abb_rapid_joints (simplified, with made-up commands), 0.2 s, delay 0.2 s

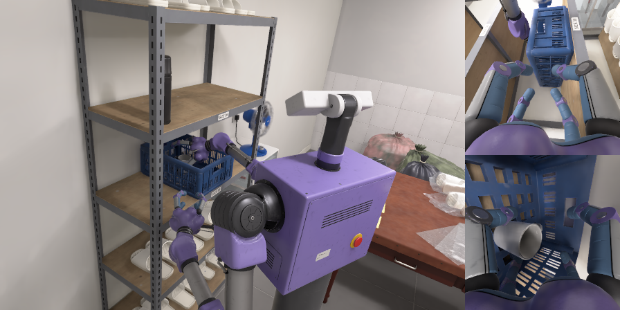R joints 56 -11 41 36 -52 32, 951 -2 1026, 73 45 -51, 68 -50 53, 133, tips 0 -77 179, 76 0 179, 0 76 179, -77 0 179. L joints -25 5 123 100 -32 -33, 540 141 1017, 86 -50 10, -27 -62 -74, 60, tips 0 40 179, 40 0 179, 0 -39 179, -40 0 179. Camera -463 641 1764, 75 -51 -42, -52 -85 10
T_ROB_R: MoveAbsJ [56.3,-11.3,41.0,35.9,-51.9,31.8], v10, fine, tool0;
T_ROB_R: g_MoveTo 132.8;
T_ROB_R: Set_thumb [0.0,-76.7,178.7];
T_ROB_R: Set_index [76.1,-0.2,178.7];
T_ROB_R: Set_middle [0.1,75.7,178.6];
T_ROB_R: Set_ring [-77.0,0.1,178.6];
T_ROB_L: MoveAbsJ [-25.1,5.4,123.3,99.9,-31.5,-33.4], v10, fine, tool0;
T_ROB_L: g_MoveTo 59.5;
T_ROB_L: Set_thumb [0.0,39.9,179.0];
T_ROB_L: Set_index [39.7,0.0,179.0];
T_ROB_L: Set_middle [-0.1,-39.3,178.5];
T_ROB_L: Set_ring [-40.0,0.4,178.8];

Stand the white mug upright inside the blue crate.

T_ROB_R: MoveAbsJ [56.9,-11.3,40.3,35.9,-51.8,31.9], v20, fine, tool0;
T_ROB_R: g_MoveTo 133.0;
T_ROB_R: Set_thumb [0.0,-77.4,178.7];
T_ROB_R: Set_index [75.8,-0.2,178.8];
T_ROB_R: Set_middle [0.1,75.8,178.5];
T_ROB_R: Set_ring [-77.0,0.5,178.6];
T_ROB_L: Set_thumb [0.0,40.0,179.0];
T_ROB_L: Set_index [39.3,-0.1,178.8];
T_ROB_L: Set_middle [0.0,-39.4,178.5];
T_ROB_L: Set_ring [-40.1,0.4,178.7];
